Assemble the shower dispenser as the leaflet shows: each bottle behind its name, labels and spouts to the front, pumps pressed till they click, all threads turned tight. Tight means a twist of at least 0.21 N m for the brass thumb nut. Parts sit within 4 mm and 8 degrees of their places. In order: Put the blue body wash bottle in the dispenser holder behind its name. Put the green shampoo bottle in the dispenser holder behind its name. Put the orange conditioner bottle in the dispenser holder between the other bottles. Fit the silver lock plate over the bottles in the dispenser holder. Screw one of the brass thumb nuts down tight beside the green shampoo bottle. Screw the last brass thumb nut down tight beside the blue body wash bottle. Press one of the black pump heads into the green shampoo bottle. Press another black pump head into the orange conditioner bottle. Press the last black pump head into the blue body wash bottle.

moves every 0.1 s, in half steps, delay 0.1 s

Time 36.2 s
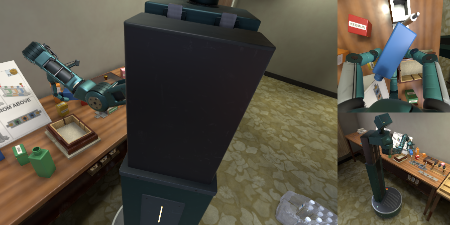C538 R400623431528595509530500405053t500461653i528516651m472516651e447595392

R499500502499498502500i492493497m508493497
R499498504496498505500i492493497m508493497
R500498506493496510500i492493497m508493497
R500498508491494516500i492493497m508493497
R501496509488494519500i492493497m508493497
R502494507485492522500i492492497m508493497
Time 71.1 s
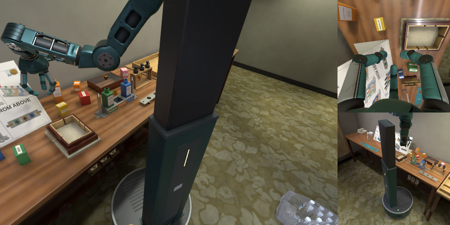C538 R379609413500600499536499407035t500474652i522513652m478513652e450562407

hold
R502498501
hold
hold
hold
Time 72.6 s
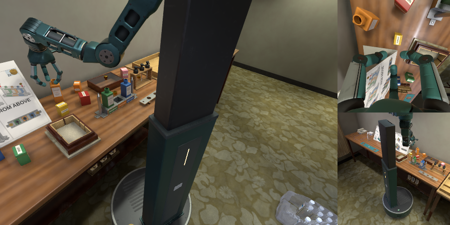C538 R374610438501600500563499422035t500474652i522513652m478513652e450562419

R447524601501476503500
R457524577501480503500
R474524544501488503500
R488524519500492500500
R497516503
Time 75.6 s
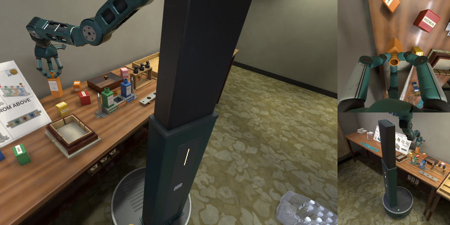C538 R364614462499600495535496406017t500484652i515509652m485508652e434547432

R506474508497576501500
R508476507499576504500
R510476507499576504500
R512480508499576504500
R512482510498576506500
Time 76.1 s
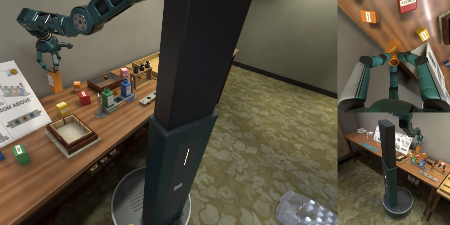C538 R366609464493600496474495404017t500484652i515509652m485508652e428540432

R512484508498576508500
R513488511498576508500
R513490512498576508500
R513492512495576509500
R513496511495576509500
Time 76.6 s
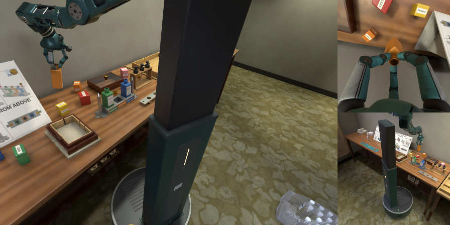C538 R368606467485599502419489442017t500484652i515509652m485508652e424533436

R515498513493576508500
R512498514493576508500
R512498514491576508500
R512500514491574508500
R516500516490576505500
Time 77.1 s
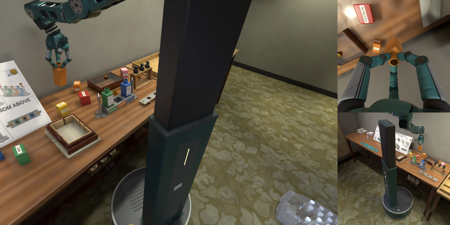C538 R372605471481598508403480513017t500484652i515509652m485508652e425530444

R515500513489576503500
R515500513489576503500
R516500516487576500500
R519500514488574498500
R519498514488574498500
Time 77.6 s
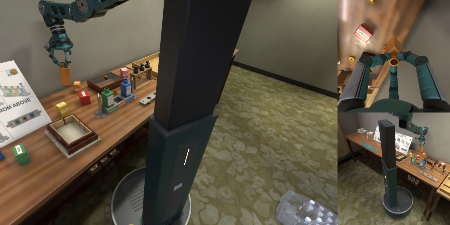C538 R376605474486599510434484573017t500484652i515509652m486508652e429530451

R523500513489576496500
R527498513487576494500
R534498513488576492500
R539498510490574493500
R546496508492576493500
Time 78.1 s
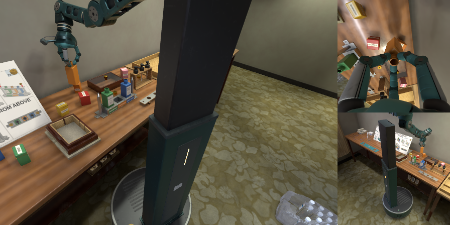C538 R384605478497600505495494600017t500484652i515509652m486508652e438540454

R555496505492576493500
R566494502495576494500
R574492498497576495500
R580492493499578497500
R583492490500578500500
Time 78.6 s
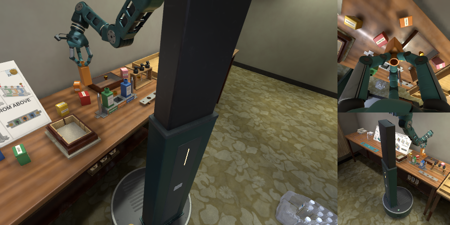C538 R399603478503600501554498584017t500484652i515509652m486508652e453555450

R586492487502576501500
R586492485503576503500
R588496481503578503500
R589500478501576504500
R592508472501574504500
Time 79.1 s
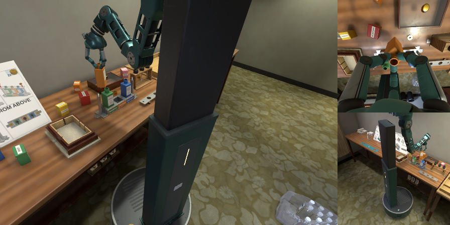C538 R424602473500600500597500523017t500484652i515509652m486508652e480572432

R592518468501572504500
R580534466500558500500
R562544469497542497500
R535546482497524497500
R513538492499510497500
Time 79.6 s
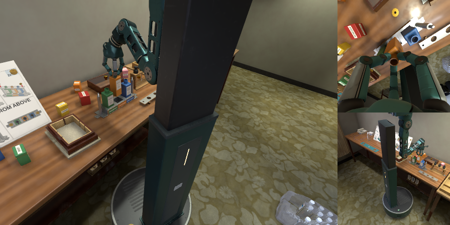C538 R441610466499600499598501479017t500484652i515509652m486508652e495575414

R503522499
hold
hold
hold
R501502498502502501500
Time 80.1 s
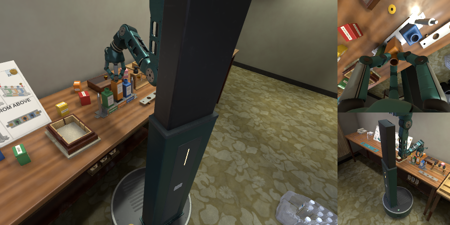C538 R442614465500600499597500476017t500484652i515509652m486508652e498575411

R500506500502504501500
R500514500
R500524500
R501536498
R500542500
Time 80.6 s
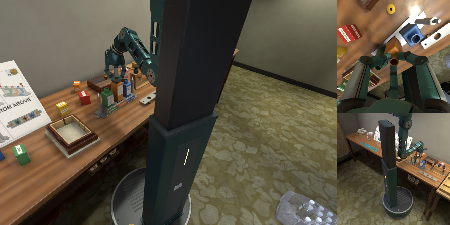C538 R442617465500600500597500475017t500484652i515509652m486508652e499575410

R500538500
R500528500
R500514500
hold
hold
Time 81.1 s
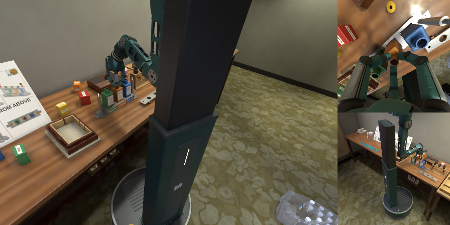C538 R442624465500600500597500475017t500484652i515509652m486508652e499574409

hold
R500500500t500506497i493496497m507496497
R500498500t500502499i498498499m502498499
Rt500499500i501500500m499500500
Rt500499500
Rt500498500i501501500m499501500
Rt500498500i502501500m498501500
Rt500494500i505503500m495503500
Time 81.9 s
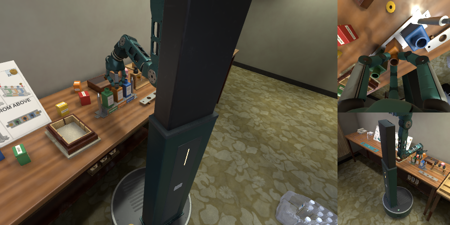C538 R442624465500600500597500475021t500482652i517510652m484509652e499574409

Rt500493500i506503500m494504500
Ri504502500
Rt500497500
R500488500
R500474500t500499500i501501500m499501500
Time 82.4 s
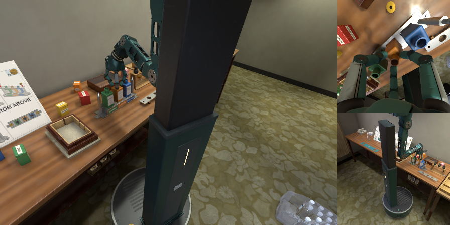C538 R442624465500600500597500475035t500474652i522513652m478513652e499574409

R507466504500492500500t500493500i506503500m494503500
R519466512500478500500t500488500i511506500m489506500
R542468526499468502500t500484500i514508500m486508500
R567472540498464499500t500485500i514508500m486508500
R590482553500466500500
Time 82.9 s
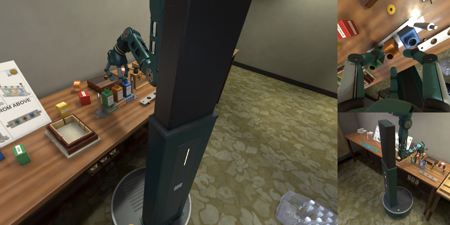C538 R448616469499600500600501491062t500460653i534520652m466520652e496575412

R602492561500470500500
R607510565500474500500
R605528566501476498500
R595548565501476498500
R587564565501476496500
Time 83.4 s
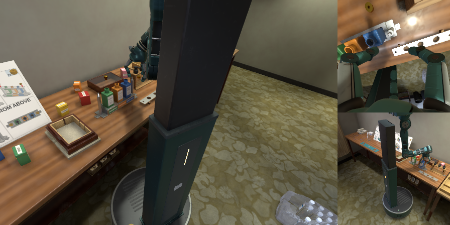C538 R472616483498600500599502514078t500453652i541524652m459524652e494574422

R578576560499476496500
R565582552501474496500
R550578541501474498500
R533570527501474498500
R516552516501480498500
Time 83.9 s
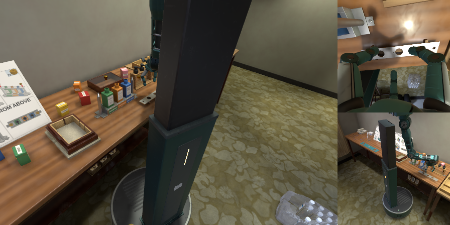C538 R491635498499600500593501536078t500453652i541524652m459524652e498571439

R507538504501488498500
R502520501
hold
hold
R498500499
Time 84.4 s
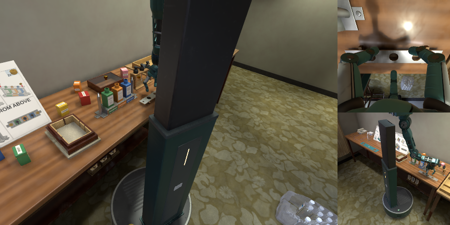C538 R493644500500600500589500545078t500453652i541524652m459524652e499569445

hold
hold
R500500500
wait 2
R503516499
R504532499502500501500t500503500i498499500m502499500
R504536499t500505500i496498500m504498500
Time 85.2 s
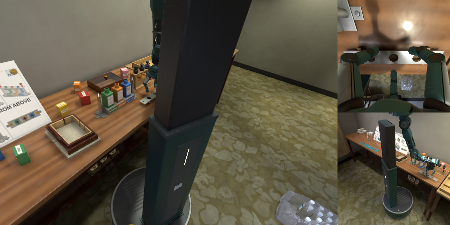C538 R493647499500600500589500545077t500453652i541523652m459524652e499569445

R502530501t500505500
R499518502t500505500i496498500m504498500
Rt500505500i496498500m504498500
Rt500505500i496498500m504498500
Rt500505500i496498500m504498500
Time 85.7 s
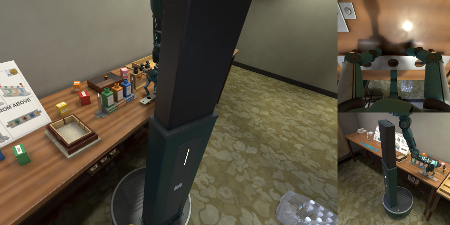C538 R493651500500600501589500545063t500461653i535520652m465520652e500568447

R501500498t500500499i496498500m504498500
Rt500499500i496498500m500500501
Ri496498500
Ri496497500
Ri496497500m500500499
Rt500502500i498499500m504498499
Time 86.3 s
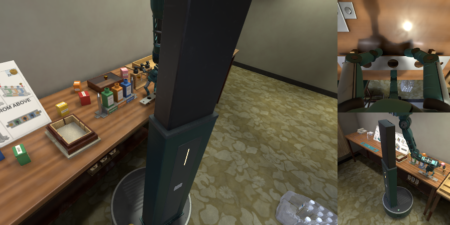C538 R494651500500600501589500545060t500461653i531518653m465520653e500568447

Rt500506499i494497498m508495498
Rt500509498i490494497m513493497
Rt500508498i489494496m513492496
hold
hold
hold
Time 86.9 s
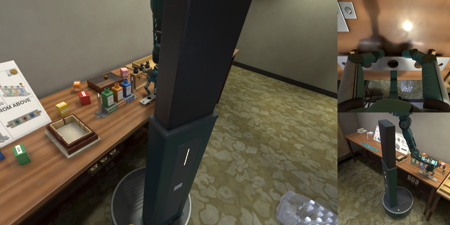C538 R494651499500600501589500545053t500467652i527515652m465520653e500568447

R500488500
R500472500
R497452497500504500500
R490434491498510499500
R474420475498518499500
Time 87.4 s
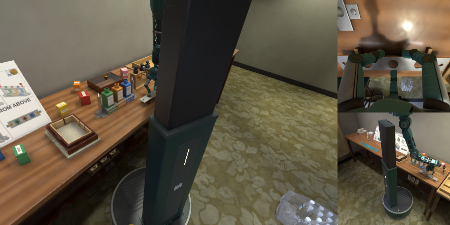C538 R493644499500600501590500543052t500467652i526515651m465520653e499570442

R458412462499522502500
R441414446499520502500
R429420438499516502500
R420428435
R413438437501500503500
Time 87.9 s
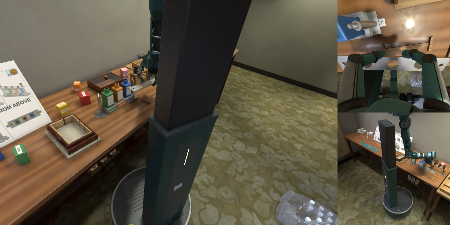C538 R480623487499600500596501528052t500467652i526515651m465520653e495574425

R405452441501488503500
R398466445499480502500
R392482451499476502500
R392494458499478502500
R404510466498484499500
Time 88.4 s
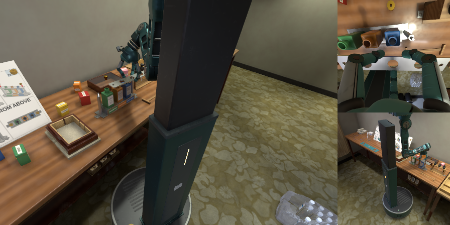C538 R454614472499600501591501541052t500467652i526515651m465520653e493575420

R424520474498490499500
R452526485
R478526495500500500500
hold
R500506500
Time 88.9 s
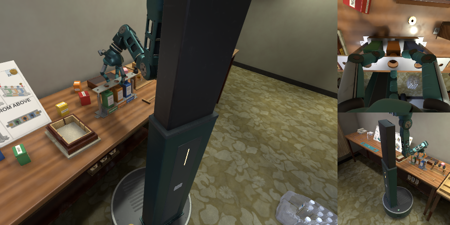C538 R440619467500600500589500546052t500467652i526515651m465520653e491574421

hold
hold
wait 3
R501500503
R501500504497498497500
R499502504
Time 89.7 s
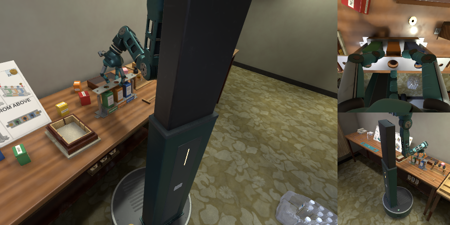C538 R440619467500600500589500546052t500467652i526515651m465520653e491574421

R497506501
R501512498
R503512499
R503510499
R500510500
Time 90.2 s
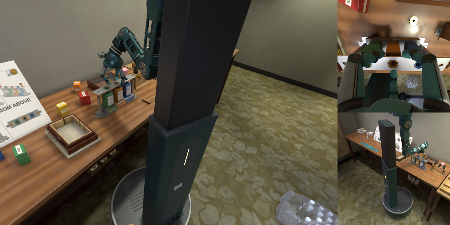C538 R440621468501600499588499547052t500467652i526515651m465520653e490574422

R500512500
R500510500
R500510500
R500510500
R500512500
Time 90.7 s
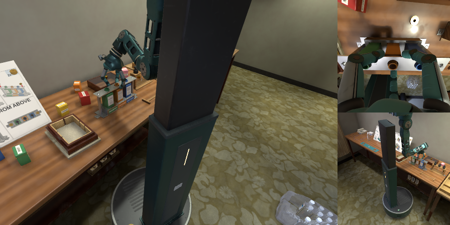C538 R440625468501600499588499547052t500467652i526515651m465520653e491574422

R500510500
R500508500
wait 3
R500502500t500502499i496497499m512493497
R500500500t500495500i503502500m505497498
Rt500488501i511507502m498501500
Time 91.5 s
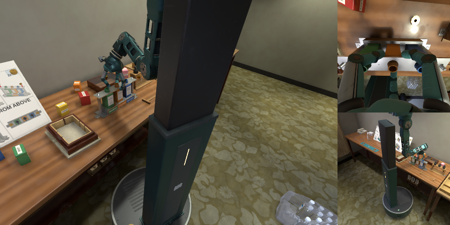C538 R440626468501600499588499547052t500468651i526515651m465520653e491574422

R500500500t500487501i514508501m495503500
Rt500489501i513507501m494503500
Rt500496500i506504500
R500496500t500499500i502501500m498501500
R500482500
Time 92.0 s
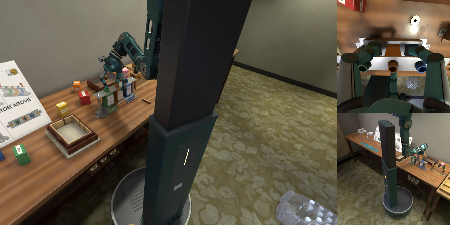C538 R440626468501600499588499547077t500453652i540523652m460523652e491574421

R499466502t500503500i498499500m502499500
R495452511499498497500t500508500i493496500m507496500
R488448524t500512500i490494500m510494500
R474464549t500512500i490494500m510494500
R461488572500504500500t500511500i490494500m510494500
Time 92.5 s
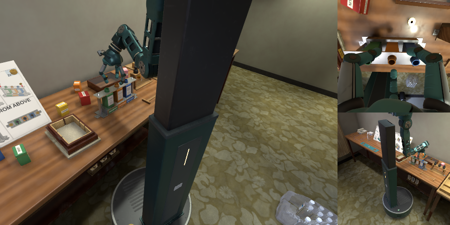C538 R439616471502600498588499548060t500463652i533519652m466519652e486573428

R449526589502512501500t500502499i496498499m504498499
R449558591502516501500t500506499i492495498m508495498
R467580571501516503500t500502500i497498500m503498500
R491588550503512503500t500502500i498499500m502499500
R516592524503508503500t500500501i501500501m499500501
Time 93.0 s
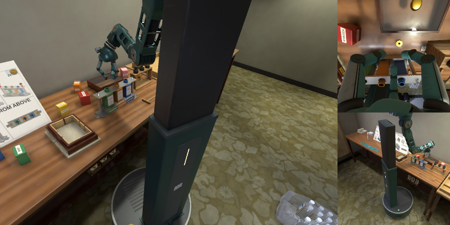C538 R428625490502600498592499539039t500472652i524514651m476514651e478569442

R527588506t500501500i498499500m502499500
R524568497t500505499i494496498m506496498
R511542497t500500501i500500501m500500501
R503520499502500501500t500498501i502501501m498501501
hold
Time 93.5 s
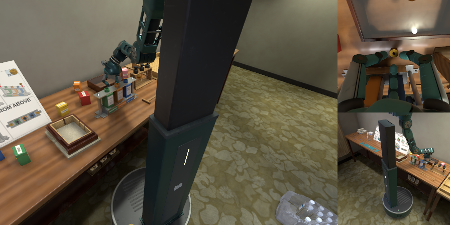C538 R432644493501600499593500536033t500474652i521512651m479512651e479568444

R501502498t500499500
hold
hold
hold
hold
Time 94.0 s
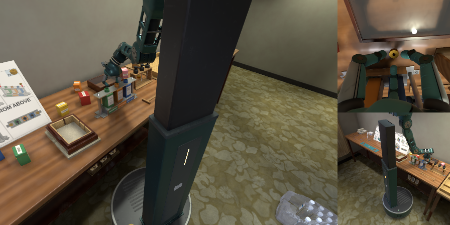C538 R432645493500600500593500536039t500472653i524514652m476514652e479568444

R502500501500512500500
R503504499502522501500
R504520499502524501500
R504534499500520500500t500503500i498499500m502499500
R503536499500512500500t500506500i496497500m504498500
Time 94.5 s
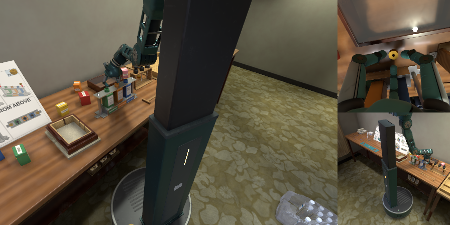C538 R433649493500600500598500521038t500472653i524514652m476514652e480569442

R500528500m504497500
R499516502t500506500i496497500m504497500
Rt500506500i496497500m504497500
R501500498t500506500i496497500m504497500
Rt500501500i498499500m505497500
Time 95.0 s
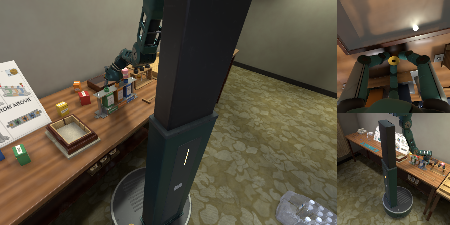C538 R433653493500600500598500519025t500480653i519511653m482511653e479569443

Rt500503498i497498498m503498498
Rt500506497i492496496m507496496
Rt500508497i491495496m507496496
hold
R500496500
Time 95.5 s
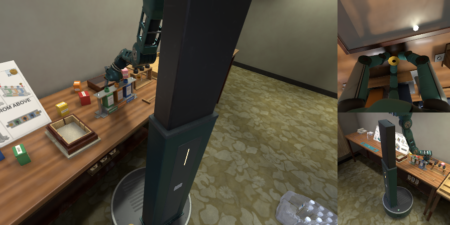C538 R433653493500600500598500519022t500482653i517510652m483510652e480569443

R500486500
R497470501500498500500
R488448498497484497500
R477430493495470494500
R463414478497458495500t500507497i492495496m508495496
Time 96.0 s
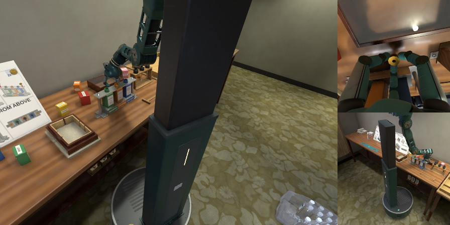C538 R432645492501600499596499527022t500482653i517510652m483510652e480569442

R456406455497452497500t500508496i491494495m509495495
R464410426497452501500t500509496i489494495m510494495
R478418403499452504500m511494495
R489430388499452504500
R495440381499454502500
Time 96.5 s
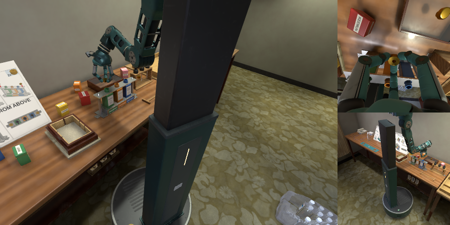C538 R423621472501600500574499567022t500482652i517510652m483510652e478571434

R503456377497456501500
R507468378497458501500
R509486390497464501500
R512502407497472501500
R511516438498482499500
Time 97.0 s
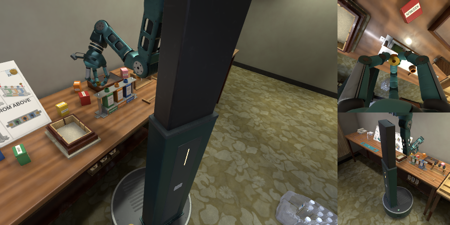C538 R425614446500600500549500587022t500482652i517510652m483510652e483573424

R505520470500492500500
R501516490t500507497i491495496m509495496
Rt500506498i493496497m507496497
hold
Rt500506497
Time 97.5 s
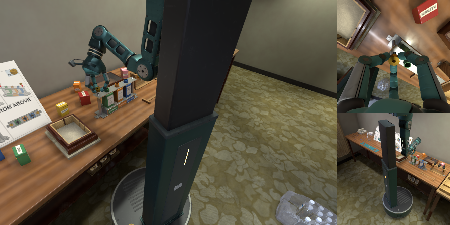C538 R426617440500600500544499590022t500482653i517510652m483510652e487574420

hold
hold
hold
hold
R499500502499500502500
R499502502
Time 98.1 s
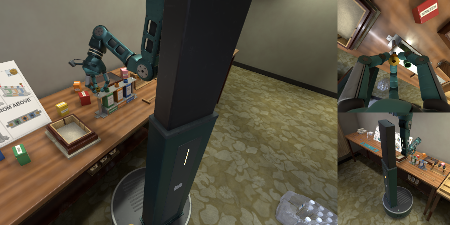C538 R426617440500600500544500590022t500482652i517510652m483510652e487574420

R500506500
R500508500
R500510500
R500510500
R500510500
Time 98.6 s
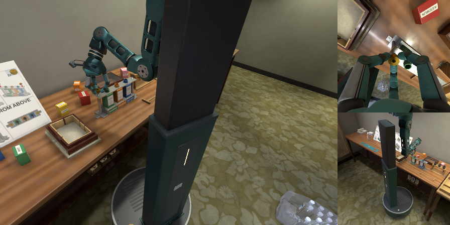C538 R426619440499600500544500590022t500482652i517510652m483510652e488574420

R500510500
R500512500i492495496m508495496
R500510500
R500510500
R500510500
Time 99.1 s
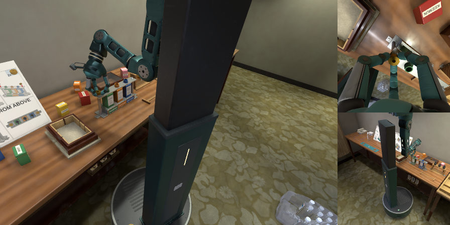C538 R426621440499600500544500590022t500482652i517510652m483510652e488574420

hold
R500498500t500507497m509495496
hold
hold
hold
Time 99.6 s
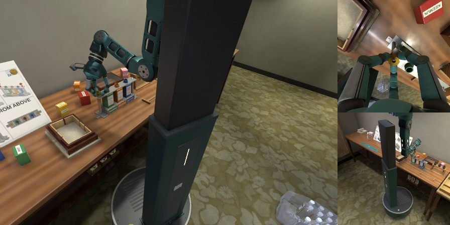C538 R426622440499600500544500590022t500482652i517510652m483510652e488574419

hold
R499500502
R499500502500518500500t500506498m508496497
R499500502499552502500
R499500502499578502500i493496497
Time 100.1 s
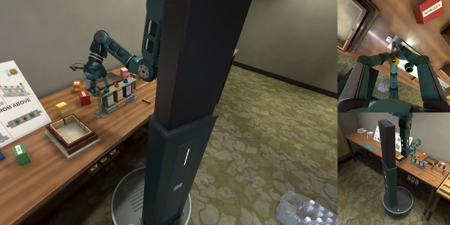C538 R426622440499600500552500585022t500482652i517510652m482510652e491575418

R500500500500588500500i492496497m509495496
R500502500500590500500
R500502500499588502500
R500502500499588502500
R500502500500588500500t500507497i491495496m510494496
